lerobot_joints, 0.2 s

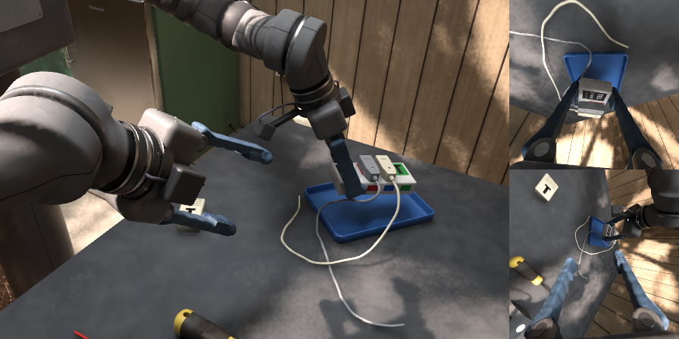R joints 59 51 -59 110 -104 61 -129, 555 -85 201, 26 74 -62, 23 57 79, 80. L joints 57 23 -58 91 80 -130 127, 635 163 87, 35 22 -91, -53 85 1, 59. Camera 753 -475 535, -34 75 -57, 91 42 1
{"right_j1.pos": 58.7, "right_j2.pos": 51.1, "right_j3.pos": -59.3, "right_j4.pos": 109.6, "right_j5.pos": -104.2, "right_j6.pos": 61.2, "right_j7.pos": -128.8, "right_grip.pos": 65, "left_j1.pos": 56.6, "left_j2.pos": 22.5, "left_j3.pos": -57.7, "left_j4.pos": 90.9, "left_j5.pos": 80.4, "left_j6.pos": -130.2, "left_j7.pos": 127.3, "left_grip.pos": 47}

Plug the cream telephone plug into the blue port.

{"right_j1.pos": 58.7, "right_j2.pos": 51.1, "right_j3.pos": -59.2, "right_j4.pos": 109.6, "right_j5.pos": -104.1, "right_j6.pos": 61.2, "right_j7.pos": -128.9, "right_grip.pos": 65, "left_j1.pos": 54.7, "left_j2.pos": 22.6, "left_j3.pos": -57.9, "left_j4.pos": 89.4, "left_j5.pos": 75.8, "left_j6.pos": -125.5, "left_j7.pos": 124.6, "left_grip.pos": 39}
